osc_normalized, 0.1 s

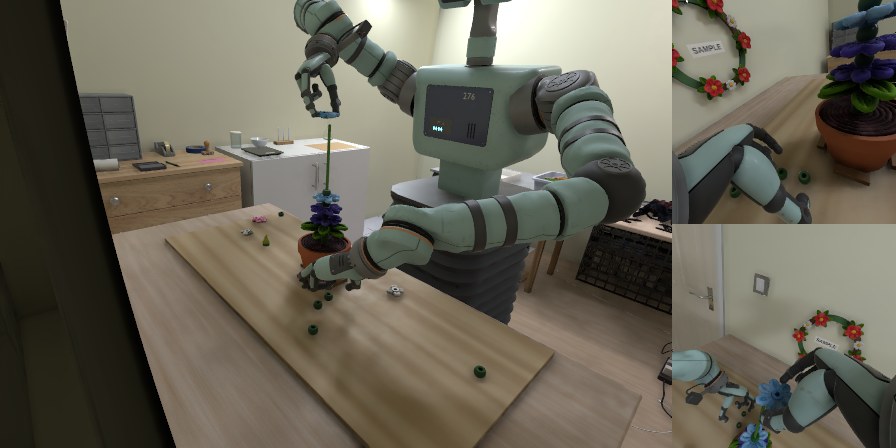R 509 18 1152, -6 49 -87, 99 13 1, 26, tips 13 13 105, 13 65 105, 6 38 53. L 562 125 863, -27 -42 -87, -84 55 0, 38, tips 13 -4 98, 13 -73 97, 5 -37 62. Camera 901 557 1207, -58 -72 -37, -79 61 5

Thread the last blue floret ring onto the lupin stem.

[-0.003, 0.021, -0.004, 0.000, 0.000, 0.000, 0.72, 0.000, 0.000, 0.000, 0.000, 0.000, 0.000, 0.000, 0.000, 0.000, -0.011, -0.014, -0.024, 0.000, 0.000, 0.000, 0.40, 0.004, -0.023, -0.003, 0.001, 0.018, 0.000, 0.000, 0.000, 0.000]
